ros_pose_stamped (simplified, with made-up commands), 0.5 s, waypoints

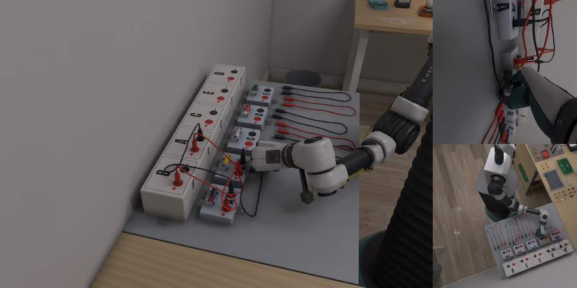R 488 -400 833, -46 -54 -70, 76 -65 1, 0, tips 15 38 124, 15 60 126, 7 44 68, -9 40 59, -21 40 54. Base. Camera 1112 161 1576, -49 -60 -63, -77 64 -2
pose: {position: {x: 0.4884, y: -0.4002, z: 0.8330}, orientation: {x: 0.840, y: 0.382, z: -0.348, w: 0.165}}
gripper: {position: 0.0000}
thumb: {thumb_x: 0.0151, thumb_y: 0.0383, thumb_z: 0.1242}
index: {index_x: 0.0154, index_y: 0.0601, index_z: 0.1265}
middle: {middle_x: 0.0065, middle_y: 0.0438, middle_z: 0.0678}
ring: {ring_x: -0.0095, ring_y: 0.0405, ring_z: 0.0594}
little: {little_x: -0.0211, little_y: 0.0399, little_z: 0.0537}
base: {forward: 0.0000, left: 0.0000, turn_left: 0.000}

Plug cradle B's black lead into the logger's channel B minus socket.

pose: {position: {x: 0.4929, y: -0.3994, z: 0.8655}, orientation: {x: 0.853, y: 0.388, z: -0.319, w: 0.145}}
thumb: {thumb_x: 0.0155, thumb_y: 0.0504, thumb_z: 0.1203}
index: {index_x: 0.0180, index_y: 0.0435, index_z: 0.1213}
middle: {middle_x: 0.0066, middle_y: 0.0439, middle_z: 0.0634}
ring: {ring_x: -0.0104, ring_y: 0.0422, ring_z: 0.0564}
little: {little_x: -0.0211, little_y: 0.0410, little_z: 0.0515}
base: {forward: -0.0001, left: 0.0000, turn_left: 0.000}
